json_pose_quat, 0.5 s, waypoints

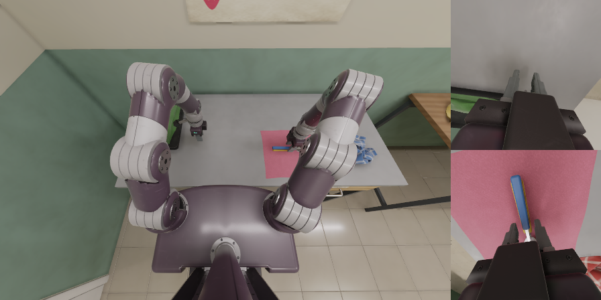R 410 -355 839, 1 0 -100, 100 -1 1, 36. L 448 135 884, 1 0 -100, -100 1 -1, 28. Base. Head 0 62. Camera 7 -1 1561, 47 0 -88, 0 -100 0
{"right": {"position": [0.410, -0.355, 0.839], "rotation": [0.003, 0.710, 0.704, 0.002], "gripper": 0.036}, "left": {"position": [0.448, 0.135, 0.884], "rotation": [0.001, -0.705, 0.710, -0.003], "gripper": 0.028}, "base": [0.000, 0.000, 0.000], "head": [0.001, 1.083]}

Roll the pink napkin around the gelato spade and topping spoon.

{"right": {"position": [0.410, -0.354, 0.861]}}
